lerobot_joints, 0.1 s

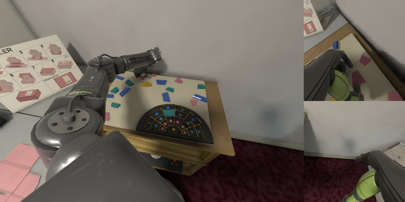R joints 76 42 -47 107 -123 103 -133, 520 -205 257, 0 0 -100, 100 0 0, 96, tips 15 -12 123, 21 106 124, 4 106 125, -13 107 122, -28 104 102. L joints 70 56 -79 63 47 -95 129, 510 575 27, 16 8 -98, 46 -89 0, 25, tips 17 -19 107, 17 -75 108, 6 -43 74, -10 -40 66, -21 -39 59. Torso joints 312. Base. Head 44 49. Camera 78 56 537, 47 46 -75, 70 -72 0
{"right_j1.pos": 76.2, "right_j2.pos": 42.2, "right_j3.pos": -46.8, "right_j4.pos": 107.5, "right_j5.pos": -123.0, "right_j6.pos": 102.9, "right_j7.pos": -132.7, "right_grip.pos": 100, "right_thumb_x.pos": 14.9, "right_thumb_y.pos": -12.0, "right_thumb_z.pos": 123.1, "right_index_x.pos": 21.1, "right_index_y.pos": 105.6, "right_index_z.pos": 124.2, "right_middle_x.pos": 3.9, "right_middle_y.pos": 106.3, "right_middle_z.pos": 125.3, "right_ring_x.pos": -12.5, "right_ring_y.pos": 106.7, "right_ring_z.pos": 121.6, "right_little_x.pos": -28.2, "right_little_y.pos": 104.3, "right_little_z.pos": 102.2, "left_j1.pos": 70.5, "left_j2.pos": 56.1, "left_j3.pos": -78.7, "left_j4.pos": 63.1, "left_j5.pos": 47.1, "left_j6.pos": -94.8, "left_j7.pos": 128.6, "left_grip.pos": 26, "left_thumb_x.pos": 16.5, "left_thumb_y.pos": -19.3, "left_thumb_z.pos": 106.6, "left_index_x.pos": 16.8, "left_index_y.pos": -74.7, "left_index_z.pos": 107.8, "left_middle_x.pos": 6.1, "left_middle_y.pos": -43.2, "left_middle_z.pos": 73.8, "left_ring_x.pos": -9.7, "left_ring_y.pos": -40.3, "left_ring_z.pos": 66.0, "left_little_x.pos": -21.1, "left_little_y.pos": -38.6, "left_little_z.pos": 59.2, "t1.pos": 311.7, "forward.pos": 0.0, "left.pos": 0.0, "turn_left.pos": 0.0, "pan.pos": 44.3, "tilt.pos": 48.8}

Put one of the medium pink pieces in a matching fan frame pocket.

{"right_j1.pos": 76.2, "right_j2.pos": 42.2, "right_j3.pos": -46.8, "right_j4.pos": 107.5, "right_j5.pos": -123.1, "right_j6.pos": 102.9, "right_j7.pos": -132.7, "right_grip.pos": 100, "right_thumb_x.pos": 14.9, "right_thumb_y.pos": -12.0, "right_thumb_z.pos": 123.1, "right_index_x.pos": 21.1, "right_index_y.pos": 105.6, "right_index_z.pos": 124.3, "right_middle_x.pos": 3.9, "right_middle_y.pos": 106.3, "right_middle_z.pos": 125.3, "right_ring_x.pos": -12.6, "right_ring_y.pos": 106.7, "right_ring_z.pos": 121.6, "right_little_x.pos": -28.2, "right_little_y.pos": 104.3, "right_little_z.pos": 102.2, "left_j1.pos": 70.3, "left_j2.pos": 55.9, "left_j3.pos": -78.7, "left_j4.pos": 62.8, "left_j5.pos": 47.1, "left_j6.pos": -94.6, "left_j7.pos": 128.7, "left_grip.pos": 26, "left_thumb_x.pos": 16.7, "left_thumb_y.pos": -19.4, "left_thumb_z.pos": 106.6, "left_index_x.pos": 16.8, "left_index_y.pos": -74.7, "left_index_z.pos": 107.7, "left_middle_x.pos": 6.1, "left_middle_y.pos": -43.2, "left_middle_z.pos": 73.9, "left_ring_x.pos": -9.7, "left_ring_y.pos": -40.4, "left_ring_z.pos": 66.2, "left_little_x.pos": -21.0, "left_little_y.pos": -38.9, "left_little_z.pos": 58.4, "t1.pos": 311.7, "forward.pos": 0.1, "left.pos": -0.1, "turn_left.pos": 0.0, "pan.pos": 44.3, "tilt.pos": 48.8}
